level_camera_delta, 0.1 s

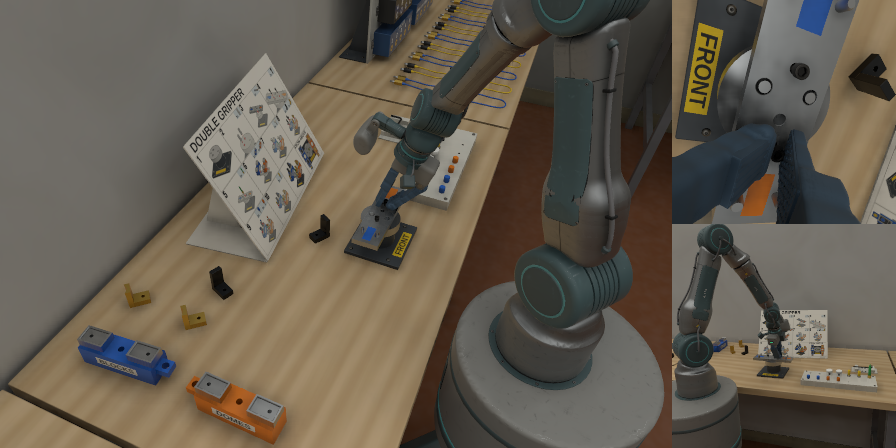R 123 741 897, -30 95 13, -87 -32 37, 8. Base. Camera 1695, 2 67 74, 100 -3 0

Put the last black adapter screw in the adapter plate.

R500500500500500500492 B500500500
